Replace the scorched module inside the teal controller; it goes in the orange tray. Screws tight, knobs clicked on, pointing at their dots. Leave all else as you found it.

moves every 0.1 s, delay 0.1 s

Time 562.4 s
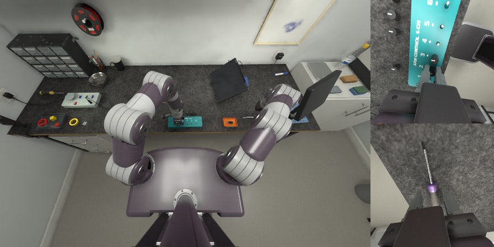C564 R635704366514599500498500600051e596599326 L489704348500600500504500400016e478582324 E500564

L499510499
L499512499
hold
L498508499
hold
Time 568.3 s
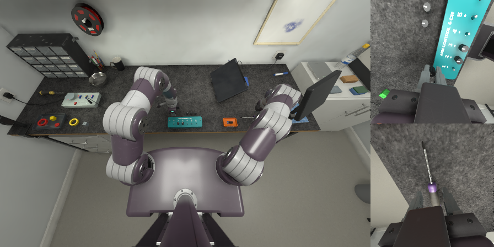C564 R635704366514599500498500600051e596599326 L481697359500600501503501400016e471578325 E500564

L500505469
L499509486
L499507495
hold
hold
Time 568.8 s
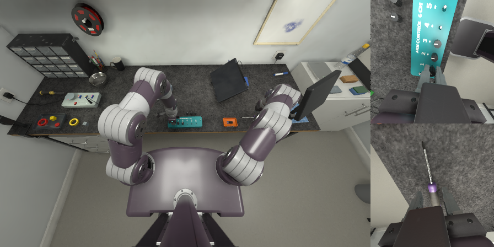C564 R635704366514599500498500600051e596599326 L481700348499600500502500400016e473578323 E500564

hold
hold
hold
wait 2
L499501499500499499500
L499502499501498499500
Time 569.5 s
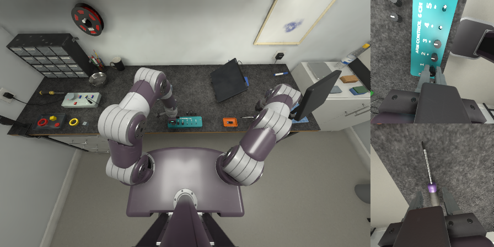C564 R635704366514599500498500600051e596599326 L481700348500600500502500400016e472578324 E500564

L499502500
L499502500
L499503499
L499503499
hold
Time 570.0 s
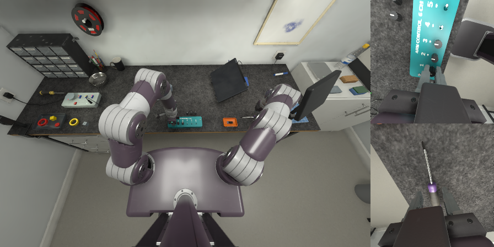C564 R635704367514599500498500600051e596599326 L481702348500600501504501400016e472580324 E500564

hold
hold
L500503499
L499507499
L499508499
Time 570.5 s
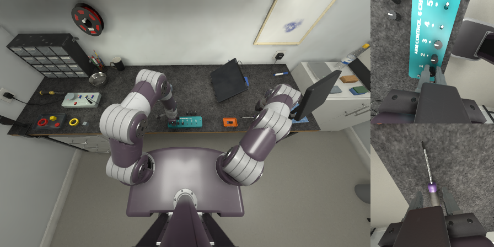C564 R635704366514599500498500600051e596599326 L481704348500600501504501400016e473581325 E500564

L499507499
L499510499
L499512499
L499511499
hold
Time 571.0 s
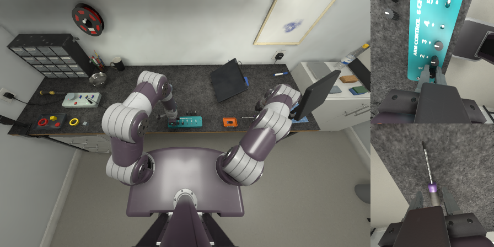C564 R635704367514599500498500600051e596599326 L481706348500600500504500400017e473583326 E500564

hold
hold
hold
L499501499
L499497499
hold
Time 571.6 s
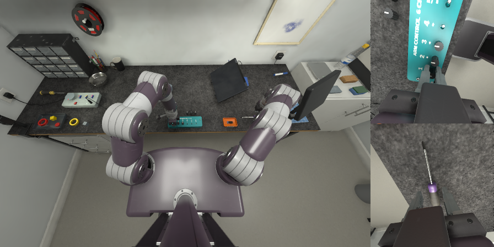C564 R635704367514599500498500600051e596599326 L481706348500600500504500400016e473583325 E500564

L500497499
L500497498
hold
hold
hold
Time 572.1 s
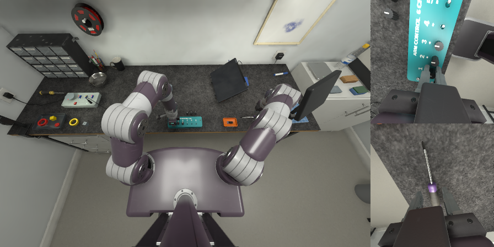C564 R635704366514599500498500600051e596599326 L481706347500600500504500400016e473582325 E500564

R494478499 L499501500
R487460500500499500497 L499502500500500499514
R470468501500499501500 L499501499
R454486502500500502500 L499497498
R448495503500500502500 L499480499
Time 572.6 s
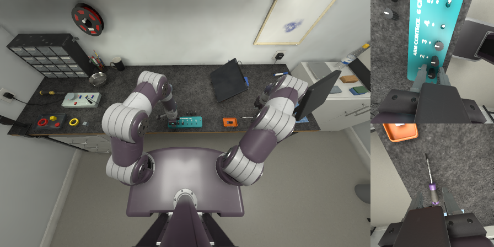C564 R623692367513599501497500600051e589584326 L481706348500600500504500400030e473583326 E500564

R446499503499500503500 L497462499500499500510
R446499502500500503497 L487458497500494500500
R446499502500500502495 L475463496500489500514
R445499503500500502500 L466471496499486500500
R445499504500500502500 L462478496499484500513
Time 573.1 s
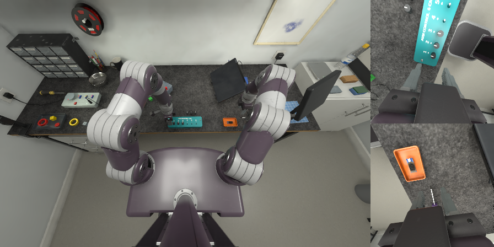C564 R594692369510599501498500600043e573578330 L472687347501600501518501402054e465566318 E500564

R445500503500500503500 L461481495499483500500
R446499503500500503497 L461481494500483501514
R446499502 L461480494500484501500
R447499502500500503500 L462480494499484501513
R446500503 L461481495499483501500
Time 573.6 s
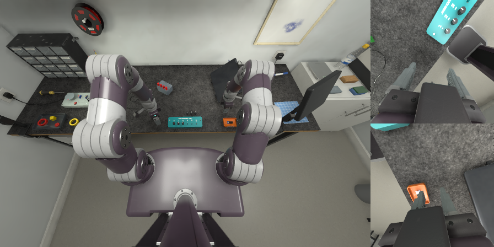C564 R565692371507600500498500600040e557576332 L451676344501600501547500412094e452557312 E500564

R446500503500499503496 L464483495499484501500
R446499503 L477489497500490501500
R446499503500500502500e469500505 Le497498497
R447500502500500503500
R447500503500500503497
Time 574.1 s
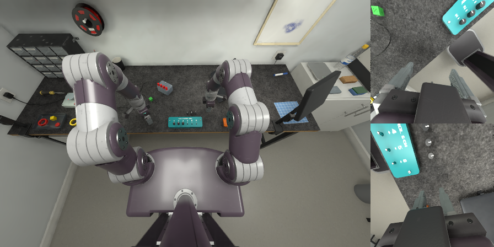C564 R536693372504600500497500600036e540577334 L441672344500600501560501420094e447555308 E500564

R446499503500500503500
R447499502
R450502503500500503500
R454507502
R468515501
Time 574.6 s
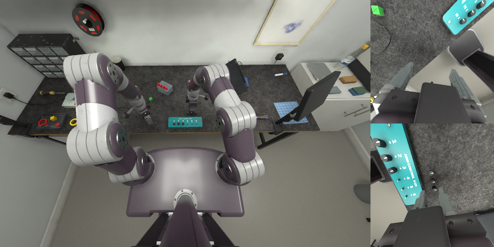C564 R509694374501600499497501600033e524582333 L441672343500600501560501420094e447555308 E500564

R484522501501499502497
R494526500501500502497
R498525499
R500515499
hold
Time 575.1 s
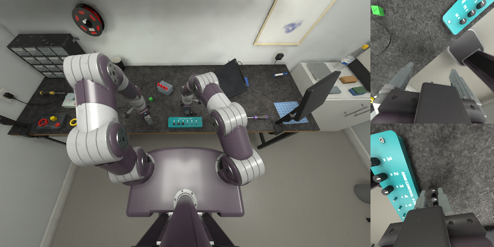C564 R504706374500600500497500600030e521593335 L441672343500600501560500420094e447555308 E500564

R500500499
hold
hold
R501499499
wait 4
R502500499 L501499499
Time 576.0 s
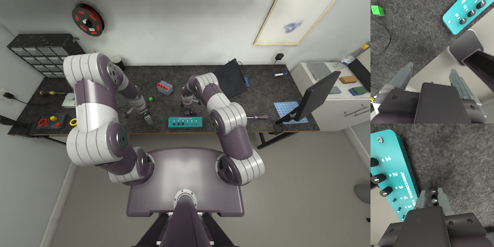C564 R504706374500600500497500600030e521593335 L441672343500600501560500420094e447555308 E500564

L502499499
hold
R501499500
L501499499
hold
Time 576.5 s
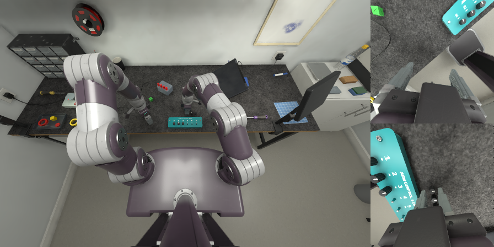C564 R504706374500600500497500600030e521593335 L442672343500600501560500420094e447555308 E500564

R501505499
R503515498
R503519499
R502515499
R501508499
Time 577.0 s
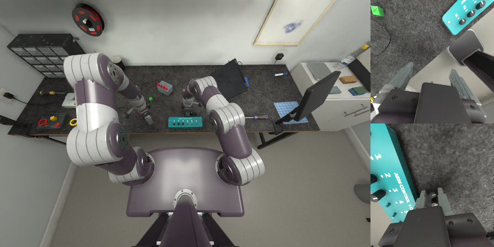C564 R505713374500600500497500600030e521599336 L442672343500600501560500420094e447555308 E500564

hold
R500500499
hold
R501499500500500499471
hold
R500499499
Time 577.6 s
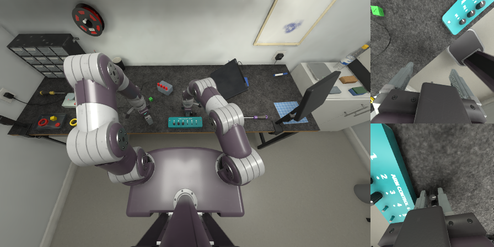C564 R505714374501600500497500600017e521600336 L442672343500600501560500420094e447555308 E500564

hold
R501492499
R501478499
R501468496
R500466490
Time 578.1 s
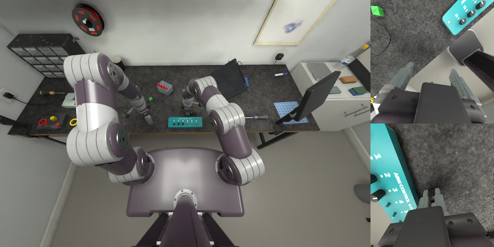C564 R505708374500600500497500600016e521592334 L442673343500600500560500420094e447555308 E500564

R500473479
R500486463
R500496454
R500499452
R501502459
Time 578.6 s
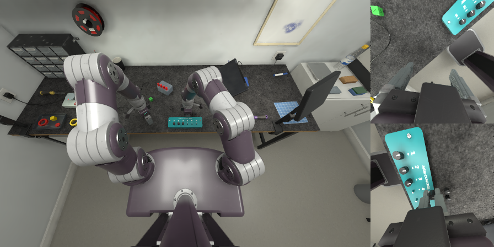C564 R505699357501600501497499600016e519579326 L442672343500600500560500420094e447555308 E500564

R501508476
R501509490 L501499500
R500505497
R500501499500500501500
hold
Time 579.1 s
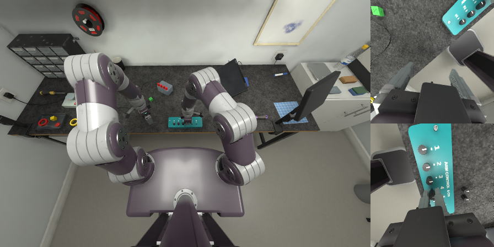C564 R505702348501600500497500600016e517580325 L442672344500600500560500420094e447555308 E500564

hold
R501499499
hold
hold
R501500499
R501501498
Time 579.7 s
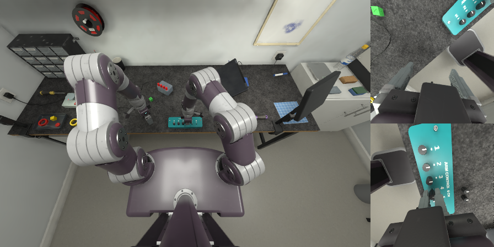C564 R505702348500600500497500600016e518579326 L442672344500600501560500420094e447555308 E500564

R501502498
R501502499
R501503499
R500503499
hold
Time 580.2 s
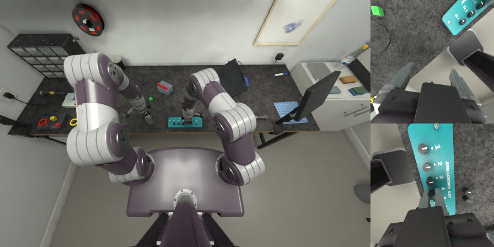C564 R505704348500600500497500600016e517581326 L442672344500600501560500420094e447555308 E500564

hold
R501500499
hold
hold
hold
R501503499
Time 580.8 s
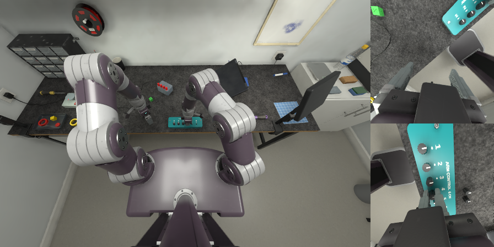C564 R506704348500600500497500600016e517581326 L442672344500600501560500420094e447555308 E500564

R501507499
R501507499
R501507499
R501510499
R501512499
